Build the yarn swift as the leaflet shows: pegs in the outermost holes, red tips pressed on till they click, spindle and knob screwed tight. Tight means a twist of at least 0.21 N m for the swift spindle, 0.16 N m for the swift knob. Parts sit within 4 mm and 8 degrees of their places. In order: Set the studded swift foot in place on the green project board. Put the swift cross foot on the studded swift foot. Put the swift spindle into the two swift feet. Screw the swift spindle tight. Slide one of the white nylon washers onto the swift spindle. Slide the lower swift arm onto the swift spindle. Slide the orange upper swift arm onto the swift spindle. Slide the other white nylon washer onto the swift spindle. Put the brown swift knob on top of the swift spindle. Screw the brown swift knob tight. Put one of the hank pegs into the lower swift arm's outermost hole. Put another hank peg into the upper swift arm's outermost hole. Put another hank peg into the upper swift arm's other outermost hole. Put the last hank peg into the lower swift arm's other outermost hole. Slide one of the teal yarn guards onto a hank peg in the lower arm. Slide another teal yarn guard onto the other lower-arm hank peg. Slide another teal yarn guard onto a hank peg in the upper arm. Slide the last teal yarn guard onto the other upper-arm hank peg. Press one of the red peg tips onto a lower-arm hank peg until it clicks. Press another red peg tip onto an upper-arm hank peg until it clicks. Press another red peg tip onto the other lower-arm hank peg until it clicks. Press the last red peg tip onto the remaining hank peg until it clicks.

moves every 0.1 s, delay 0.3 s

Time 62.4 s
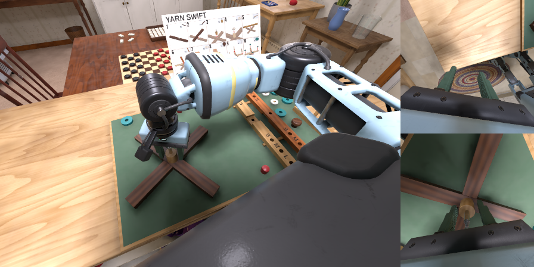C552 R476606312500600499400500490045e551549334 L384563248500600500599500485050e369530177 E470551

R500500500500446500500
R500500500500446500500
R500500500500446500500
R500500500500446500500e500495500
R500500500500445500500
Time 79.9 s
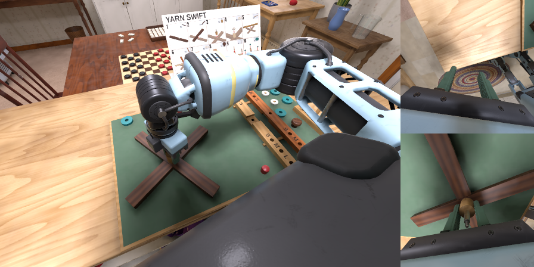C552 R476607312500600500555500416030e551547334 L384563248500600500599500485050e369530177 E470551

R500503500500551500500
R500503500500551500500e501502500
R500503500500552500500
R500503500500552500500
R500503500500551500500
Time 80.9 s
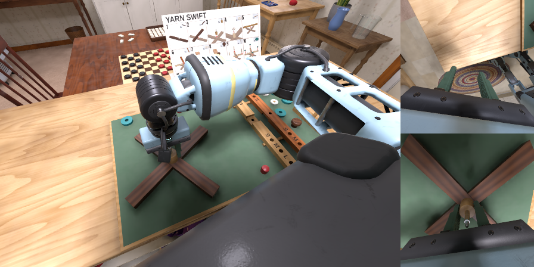C552 R476607312500600499403500475031e551551334 L384563248500600500599500485050e369530177 E470551

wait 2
R500501500
R500503500500501500500
R500503500500506500500
R500503500500512500500
R500503500500510500500
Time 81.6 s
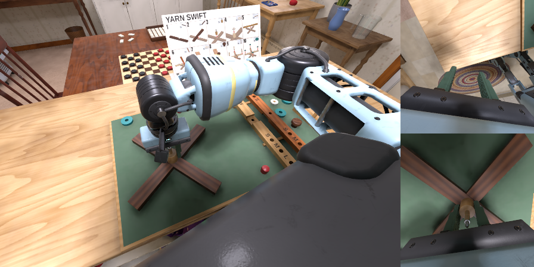C552 R476607312500600499406500467030e551551334 L384563248500600500599500485050e369530177 E470551

hold
hold
R500500500500500500500
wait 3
R500500500500500500515
hold
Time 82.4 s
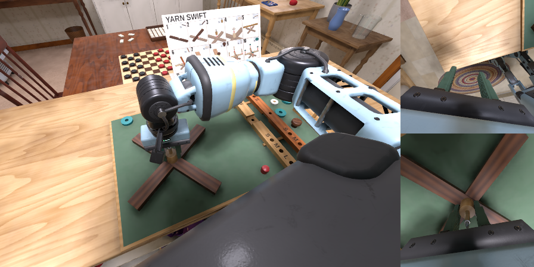C552 R476607312500600500403500477031e551551334 L384563248500600500599500485050e369530177 E470551

hold
hold
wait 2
R500493500500501500500
R500484500500502500500
R500474500
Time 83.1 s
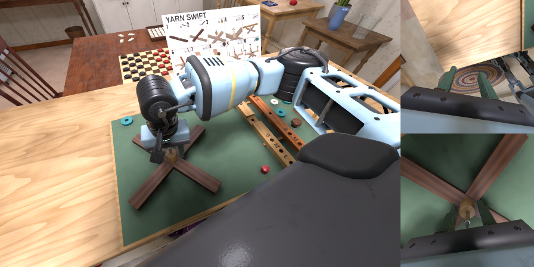C552 R476607312500600500403500477046e551551334 L384563248500600500599500485050e369530177 E470551

R501466501
R506463504
R513466509500500499497
R526478517
R537491525499501500500
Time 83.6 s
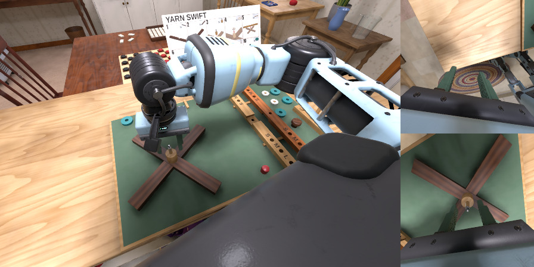C552 R477592313500600500402500479046e552544334 L384563248500600500599500485050e369530177 E470551

R543499529499502500500
R544503529e548499495
R543504529500501500500
R543505529
R543505529501501500500
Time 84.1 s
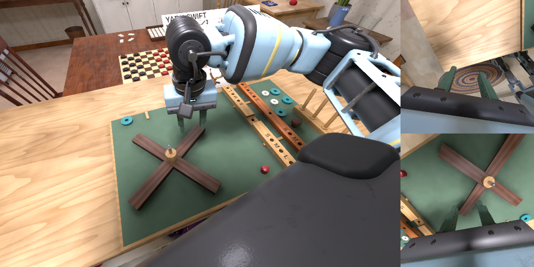C552 R496587326500600499402500480043e573541334 L384563248500600500599500485050e369530176 E470551

R543505530501502499500
R543505530500502499500
R543506529e532498484
R543505529500501500500
R543505529
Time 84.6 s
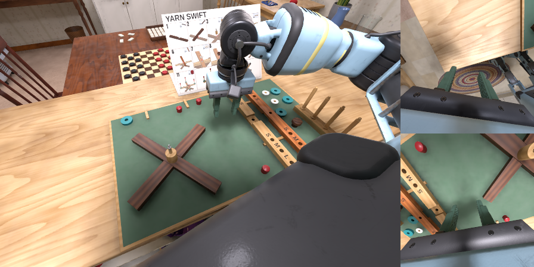C552 R520589343500600499401500483043e595543327 L385562248500600500599500485050e369530176 E470551

R543506529500501500500
R542505529500502500500
R542505529
R543506529501501499500
R543506530501502499500
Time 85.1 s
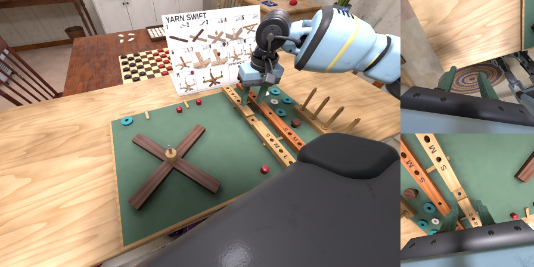C552 R543593359500600499401500485043e609543318 L384563248500600500599500485050e369530176 E470551

R543507529
R541512528500501500500
R538516526
R526520518501501500500
R513520509
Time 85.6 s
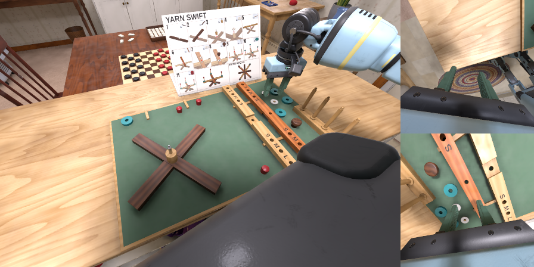C552 R567597375500600499401500487043e614544314 L384563248500600500599500485050e369530177 E470551

R504513503
Re500497500
hold
hold
R500501500
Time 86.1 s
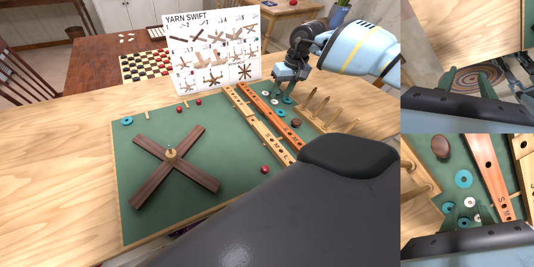C552 R574605380500600500401500488043e614545314 L384563248500600500599500485050e369530177 E470551

hold
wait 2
R497510502
R494519504500499500500
R495520503
R498515502
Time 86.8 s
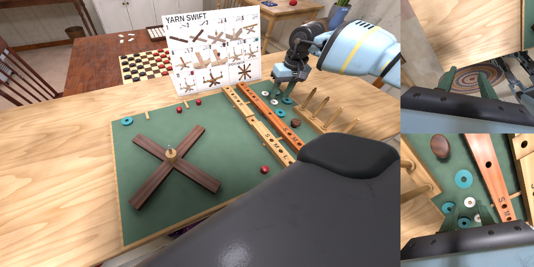C552 R574606381500600500401500488043e614545315 L384563248500600500599500485050e369530177 E470551

R501508500
hold
R500500500
hold
hold
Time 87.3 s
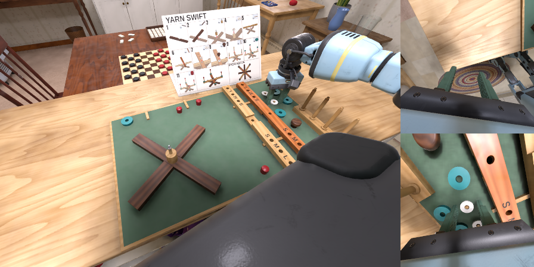C552 R573613382500600500401500487043e612547316 L384563248500600500599500485050e369530177 E470551

hold
R500500500500500500495
hold
R500500500500500500495
hold
R500500500500500500495
hold
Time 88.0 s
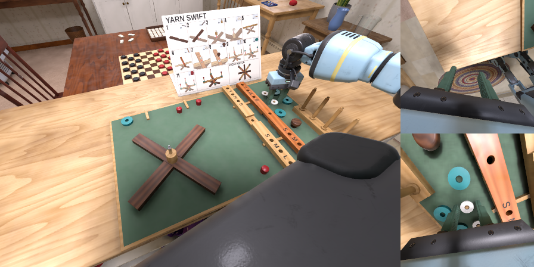C552 R572614382500600500401500487032e612547316 L384563248500600500599500485050e369530177 E470551

R500500500500500500495
hold
R500500500500500500495
hold
hold
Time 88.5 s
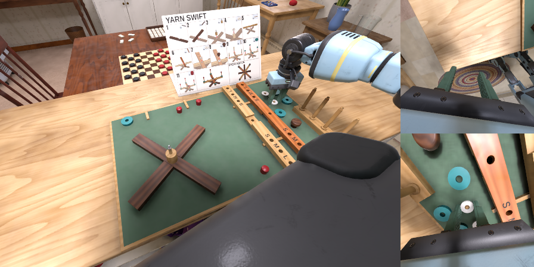C552 R572614382500600500401500487028e612547316 L384563248500600500599500485050e369530177 E470551

hold
R499488499
R496475497
R485467489
R473466481
R464472475
R459481471
R457488469e492496507
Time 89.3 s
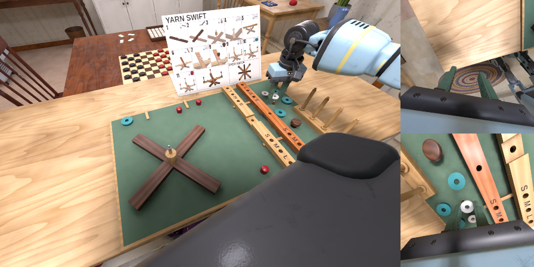C552 R566601377500600501401500487028e613545315 L384563248500600500599500485050e369530177 E470551

R456491469
R456492468
R456492468
R455492469
R455492469e477497515
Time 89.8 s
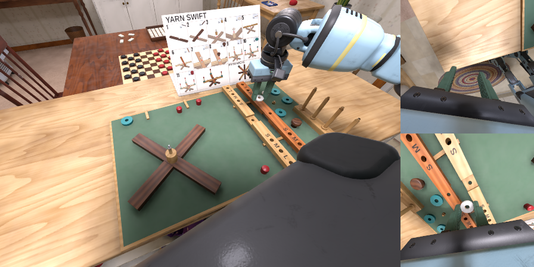C552 R543593360500600500401501487028e609543319 L384563248500600500599500485050e369530177 E470551

R456492469
R456492469
R456493469
R456492469500499501500
R455492469e461495513
